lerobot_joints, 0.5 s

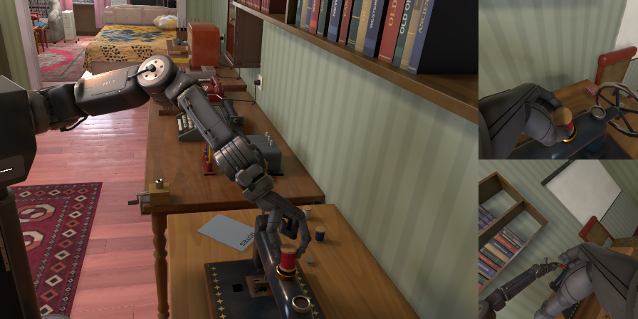R joints 42 37 -11 143 -114 62 -71, 407 -38 484, -3 100 -4, 100 3 -4, 81, tips 13 -10 103, 18 89 104, 3 90 105, -11 90 102, -24 88 86. L joints -62 146 35 64 91 -27 100, 754 343 278, 43 -39 -81, -67 -74 0, 20, tips 13 -22 104, 20 -55 105, 5 -54 105, -9 -36 47, -18 -35 43. Torso joints 705. Camera 1065 -145 741, -61 66 -44, 72 69 5
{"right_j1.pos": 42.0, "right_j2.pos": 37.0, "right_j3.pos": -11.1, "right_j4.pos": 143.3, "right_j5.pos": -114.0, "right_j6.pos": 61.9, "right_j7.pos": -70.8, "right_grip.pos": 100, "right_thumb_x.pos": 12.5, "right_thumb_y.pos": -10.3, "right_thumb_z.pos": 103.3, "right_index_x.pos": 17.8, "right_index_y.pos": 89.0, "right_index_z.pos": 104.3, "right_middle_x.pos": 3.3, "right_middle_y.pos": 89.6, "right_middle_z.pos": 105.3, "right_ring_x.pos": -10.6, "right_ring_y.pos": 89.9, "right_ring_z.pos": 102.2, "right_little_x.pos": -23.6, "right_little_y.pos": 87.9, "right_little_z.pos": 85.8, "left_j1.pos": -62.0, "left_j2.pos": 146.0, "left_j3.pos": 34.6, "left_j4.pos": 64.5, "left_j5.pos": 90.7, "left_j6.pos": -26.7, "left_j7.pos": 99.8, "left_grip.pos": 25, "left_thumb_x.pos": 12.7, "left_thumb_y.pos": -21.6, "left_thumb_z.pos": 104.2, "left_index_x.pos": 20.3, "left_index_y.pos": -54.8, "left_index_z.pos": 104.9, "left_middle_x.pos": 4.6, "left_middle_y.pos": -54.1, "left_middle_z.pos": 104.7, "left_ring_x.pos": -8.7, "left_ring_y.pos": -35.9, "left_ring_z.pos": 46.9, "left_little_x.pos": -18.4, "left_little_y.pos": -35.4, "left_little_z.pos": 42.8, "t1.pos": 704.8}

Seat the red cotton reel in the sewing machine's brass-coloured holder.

{"right_j1.pos": 42.0, "right_j2.pos": 37.0, "right_j3.pos": -11.1, "right_j4.pos": 143.3, "right_j5.pos": -114.0, "right_j6.pos": 61.9, "right_j7.pos": -70.8, "right_grip.pos": 100, "right_thumb_x.pos": 12.5, "right_thumb_y.pos": -10.3, "right_thumb_z.pos": 103.3, "right_index_x.pos": 17.8, "right_index_y.pos": 89.0, "right_index_z.pos": 104.3, "right_middle_x.pos": 3.3, "right_middle_y.pos": 89.6, "right_middle_z.pos": 105.3, "right_ring_x.pos": -10.6, "right_ring_y.pos": 89.9, "right_ring_z.pos": 102.2, "right_little_x.pos": -23.6, "right_little_y.pos": 87.8, "right_little_z.pos": 85.8, "left_j1.pos": -62.6, "left_j2.pos": 146.2, "left_j3.pos": 34.0, "left_j4.pos": 64.6, "left_j5.pos": 89.6, "left_j6.pos": -25.7, "left_j7.pos": 101.3, "left_grip.pos": 7, "left_thumb_x.pos": 13.8, "left_thumb_y.pos": -37.3, "left_thumb_z.pos": 99.6, "left_index_x.pos": 18.8, "left_index_y.pos": -47.1, "left_index_z.pos": 103.2, "left_middle_x.pos": 4.6, "left_middle_y.pos": -48.0, "left_middle_z.pos": 102.4, "left_ring_x.pos": -9.0, "left_ring_y.pos": -35.3, "left_ring_z.pos": 47.5, "left_little_x.pos": -18.1, "left_little_y.pos": -35.4, "left_little_z.pos": 42.9, "t1.pos": 704.8}
